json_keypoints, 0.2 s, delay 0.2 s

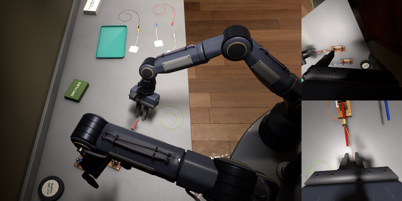R 560 115 15, -4 43 -90, 100 9 0, 20. L 453 398 234, 0 0 -100, 0 100 0, 110. Camera 165 536 1011, 34 -43 -84, -82 -57 -5
{"right": {"points": [564.2, 63.5, 123.6, 539.8, 112.8, 15.1, 579.2, 116.4, 15.1]}, "left": {"points": [453.3, 398.0, 353.8, 453.2, 462.8, 233.7, 453.1, 332.8, 233.9]}}

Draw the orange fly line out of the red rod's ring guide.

{"right": {"points": [564.5, 63.5, 122.1, 548.4, 113.4, 13.5, 571.0, 115.4, 13.4]}, "left": {"points": [453.7, 397.8, 353.6, 453.6, 462.7, 233.5, 453.6, 332.7, 233.6]}}
